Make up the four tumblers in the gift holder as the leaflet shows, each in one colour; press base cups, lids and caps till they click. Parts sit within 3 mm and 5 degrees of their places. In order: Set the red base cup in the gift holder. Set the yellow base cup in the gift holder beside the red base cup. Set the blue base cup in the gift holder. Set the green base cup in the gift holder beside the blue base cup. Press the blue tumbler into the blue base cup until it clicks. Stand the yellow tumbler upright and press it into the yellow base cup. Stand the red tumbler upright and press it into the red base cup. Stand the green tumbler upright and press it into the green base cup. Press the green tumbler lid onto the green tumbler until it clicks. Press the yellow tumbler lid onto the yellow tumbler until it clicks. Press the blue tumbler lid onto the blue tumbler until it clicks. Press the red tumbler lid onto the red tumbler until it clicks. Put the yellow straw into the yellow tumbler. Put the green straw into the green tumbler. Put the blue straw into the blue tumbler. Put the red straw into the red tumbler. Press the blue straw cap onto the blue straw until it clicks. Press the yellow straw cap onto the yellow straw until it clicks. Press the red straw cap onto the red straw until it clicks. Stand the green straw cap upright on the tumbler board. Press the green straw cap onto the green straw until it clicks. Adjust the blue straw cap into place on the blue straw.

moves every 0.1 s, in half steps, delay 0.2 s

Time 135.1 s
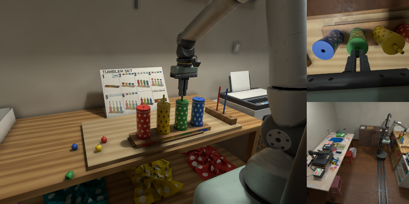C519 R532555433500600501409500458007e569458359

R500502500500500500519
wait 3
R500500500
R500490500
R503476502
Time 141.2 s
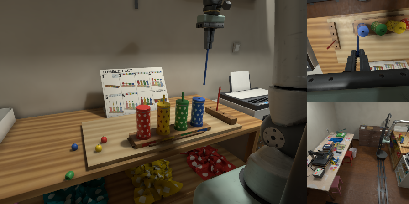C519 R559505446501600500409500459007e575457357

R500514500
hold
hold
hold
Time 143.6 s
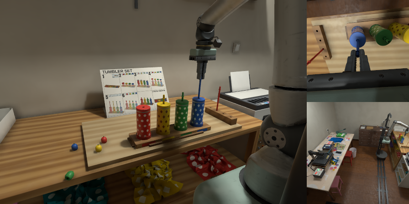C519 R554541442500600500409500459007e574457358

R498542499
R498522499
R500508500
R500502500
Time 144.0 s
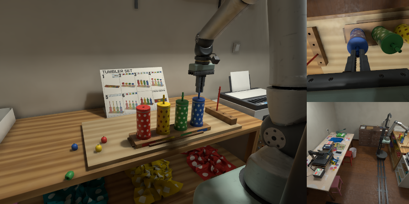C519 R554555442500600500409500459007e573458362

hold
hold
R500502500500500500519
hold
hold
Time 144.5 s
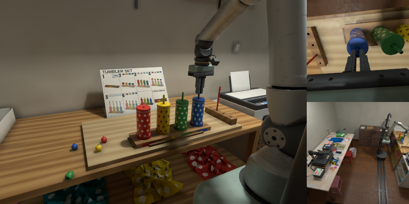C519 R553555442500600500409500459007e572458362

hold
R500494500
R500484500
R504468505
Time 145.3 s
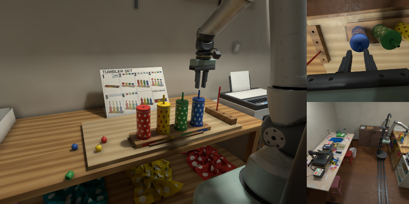C519 R555547444500600500409500459026e573458361

R570490568
R571494569
R571496569e498522562
R571500569
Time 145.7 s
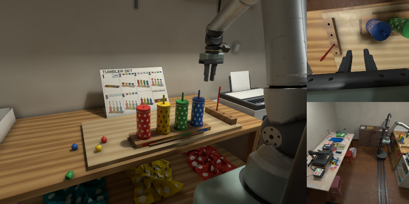C519 R570543458500600500409500459026e574460369

R570504568
R566514563500500500500
R554532552
R537538535
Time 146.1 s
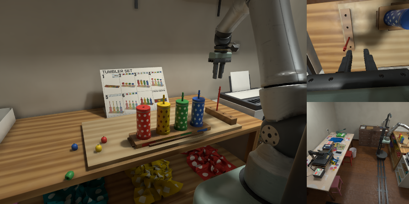C519 R586543473500600500409500459026e575466384

R516532516
R503518502
R498506499
hold
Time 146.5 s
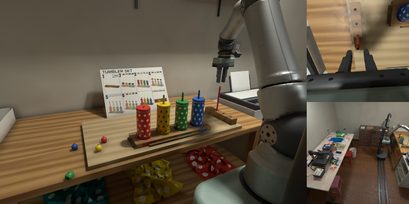C519 R593551480500600500409499459026e577471393

hold
R500520500
R500538500501498498500
R500542500
R501534498
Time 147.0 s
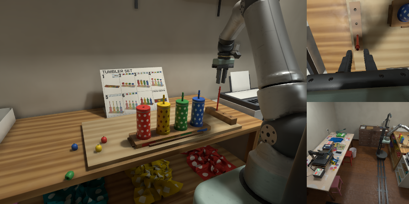C519 R592553480500600500409500459026e577472393

R500520500
hold
hold
hold
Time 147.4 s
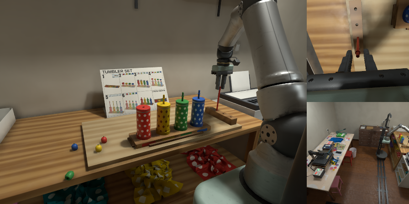C519 R593560480500600500409500458026e577473395

R500500500500500500482
hold
hold
R500502500500500500497
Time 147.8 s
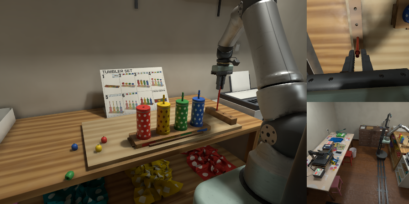C519 R592559480500600500409501458007e577473395

R500500500
R500490500
R500476500
R500460500
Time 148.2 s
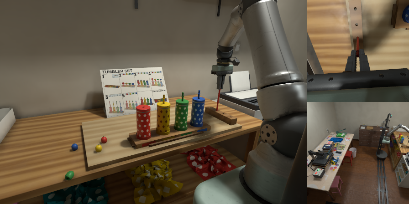C519 R592559479500600500409500458006e577473395

R500448500
R500430500
R499414497
R491406492
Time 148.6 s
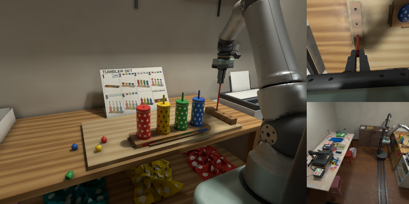C519 R592549479500600500409500458006e577471393

R480404486
R461410475
R445422464
R431442455
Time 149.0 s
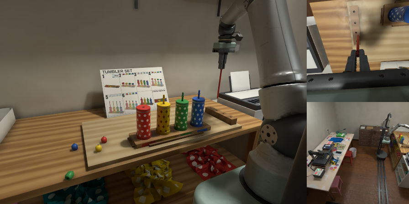C519 R589529477500600501409501458006e577468388

R420460450
R414472445499502502500
R415478444
R415482444
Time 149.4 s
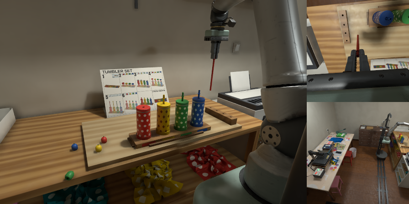C519 R573517467500600501409501458006e574463378

R412482444
R414480445
R414480445
R413480442
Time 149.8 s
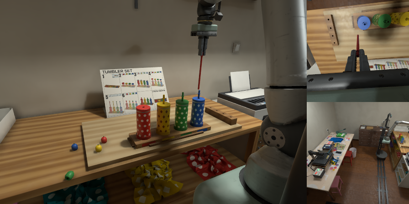C519 R554512454500600501409500459006e572459367

R413482442
R415482444
R414482445
R412480444
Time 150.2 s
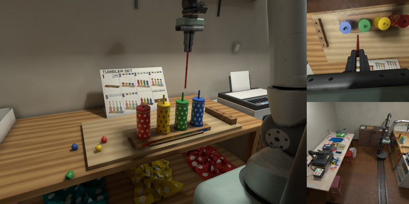C519 R535508442500600500409500459006e571458360

R412480444
R414480445
R413482442
R413484442
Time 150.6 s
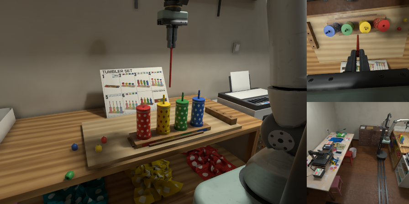C519 R515504430500600501409500459006e568457357

R414490445
R422506451
R435522457
R463530477
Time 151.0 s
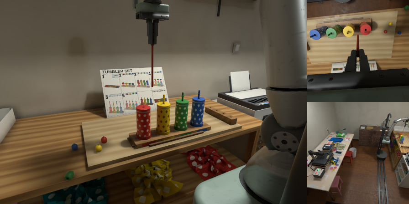C519 R496501417500600500409500459006e563458357

R490526493
R502514501
hold
hold
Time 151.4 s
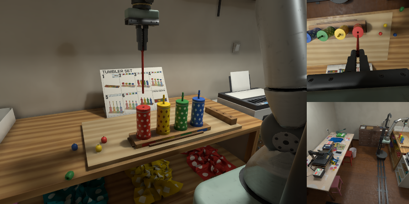C519 R489507413500600500409500459006e560459357

hold
R499526497502500501500
R499552497
R499558497503500499500
R499556502
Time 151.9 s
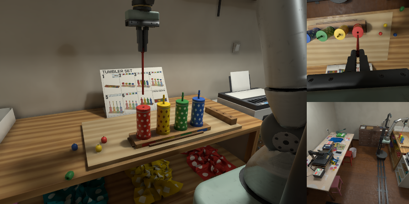C519 R489509413500600501409500459006e561459357

R500546500
R500534500
R500516500
R500504500
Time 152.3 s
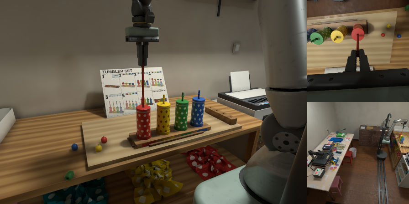C519 R489521413500600502409501459006e561459356

hold
hold
R500518500
R500538500
R500560500
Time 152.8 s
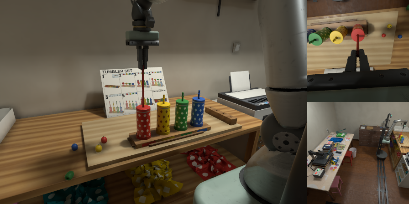C519 R489523412500600502409501459006e561459356

R500576500
R500584500
R497584501
R498576499
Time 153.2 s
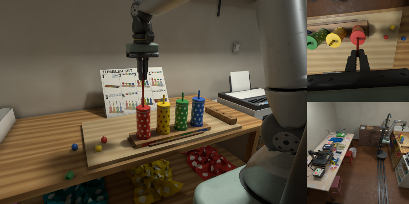C519 R489533412500600502409501459006e560459358

R500564500
R500542500
R500522500
R500508500
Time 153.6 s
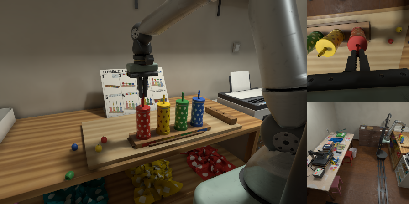C519 R489553412500600502409501459006e556461361

hold
hold
R500502500500500500534
hold
hold
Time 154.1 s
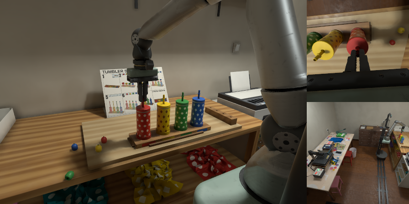C519 R489555412500600502409501459006e555461361

hold
R500494500
R500484500
R497464501
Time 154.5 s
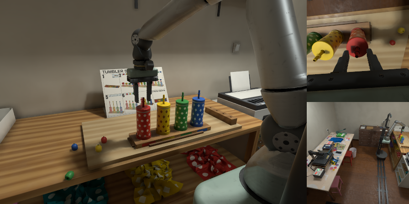C519 R489556412500600502409501459040e555461361

R493440500
R470442494
R438470488
R415506485
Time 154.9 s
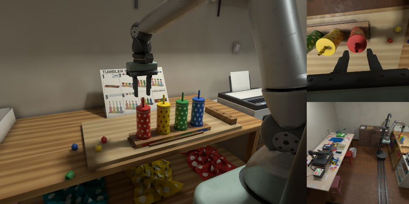C519 R488548413500600502409501459040e557460360

R413534486
R415548485499500502500
R415556485e431538518
R418558485
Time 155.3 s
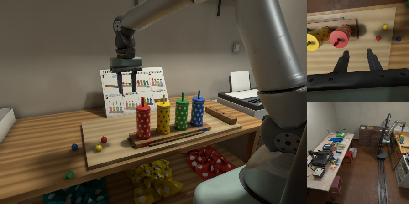C519 R472547410500600502409501459040e547464364

R418556485
R417556486
R417556486
R418556485
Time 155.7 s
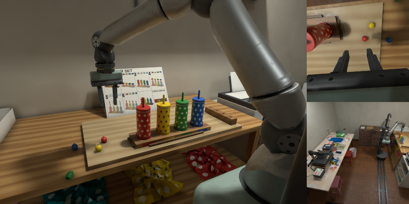C519 R454559407500600501409500459040e532474369

R420556486499500502500
R420558486
R421562487
R429566487500498500500
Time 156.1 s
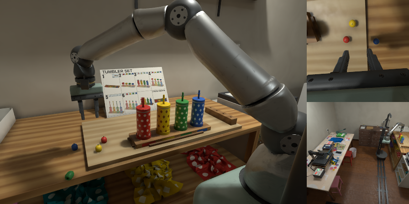C519 R435572403500600501409500459040e516487371

R442570492
R463562494
R485542497
R497520501
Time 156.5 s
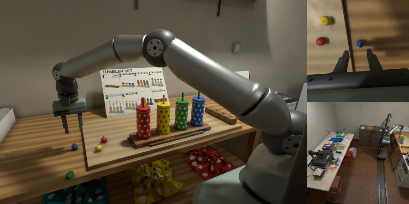C519 R420587401500600500409500458040e503506372

R502508501
hold
hold
hold
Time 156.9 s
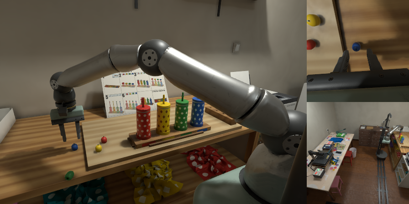C519 R418593401500600500409500458040e501510372

R502516501
R503532502498502499500
R502542504
R501542503
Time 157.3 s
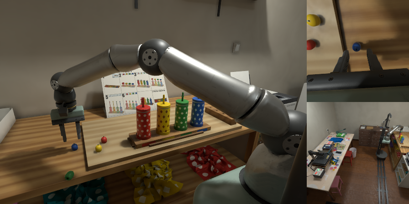C519 R418594401500600500409500458040e501510373

R502536501
R500524500
R500512500
hold
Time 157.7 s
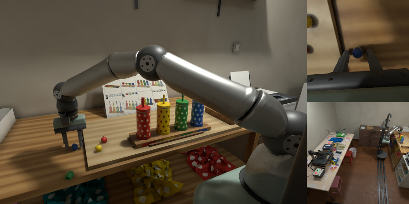C519 R418603401500600500409500459040e499514374

hold
hold
R500500500500500500460
hold
hold
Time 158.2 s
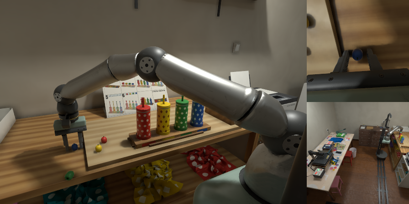C519 R418604401500600500409500459040e499515374

hold
R500494500
R500482500
R500460500
